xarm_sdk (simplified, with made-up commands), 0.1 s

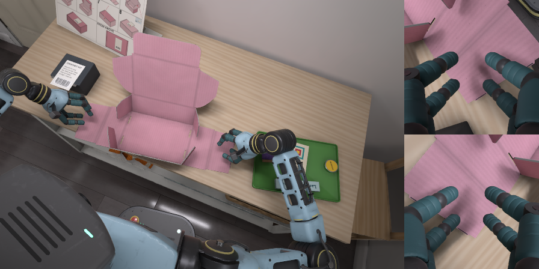R 429 -232 59, 9 56 -83, 67 58 46, 28, tips 19 -22 131, 19 22 131, -19 22 131, -19 -22 131. L 427 280 59, 10 -56 -83, -67 57 -47, 28, tips 18 22 131, 19 -22 131, -19 -23 132, -19 22 131. Base. Camera 123 -167 862, 38 3 -92, 22 -97 6
right.set_servo_cartesian([429.3, -231.7, 59.4, 150.7, -18.5, 141.3])
right.set_gripper_position(212)
right.move_thumb(18.8, -22.0, 131.0)
right.move_index(18.6, 22.1, 130.8)
right.move_middle(-18.6, 21.9, 130.9)
right.move_ring(-18.6, -22.1, 130.9)
left.set_servo_cartesian([427.5, 280.2, 59.2, -150.5, -18.4, -140.7])
left.set_gripper_position(214)
left.move_thumb(18.3, 22.2, 131.2)
left.move_index(18.6, -22.2, 131.1)
left.move_middle(-18.6, -22.6, 131.6)
left.move_ring(-18.6, 21.9, 131.4)
base.move(0.0, 0.0, 0.0)

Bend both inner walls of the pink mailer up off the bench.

right.set_servo_cartesian([430.0, -241.6, 53.4, 143.9, -14.5, 153.3])
right.set_gripper_position(216)
right.move_thumb(18.8, -22.6, 131.4)
right.move_index(18.6, 22.5, 130.9)
right.move_middle(-18.6, 22.0, 130.9)
right.move_ring(-18.6, -22.2, 130.9)
left.set_servo_cartesian([427.3, 290.4, 53.1, -143.7, -14.2, -152.6])
left.set_gripper_position(213)
left.move_thumb(18.3, 22.0, 131.2)
left.move_index(18.6, -22.8, 130.9)
left.move_middle(-18.6, -22.7, 131.6)
left.move_ring(-18.6, 22.4, 131.7)
base.move(-0.1, 0.0, 0.0)
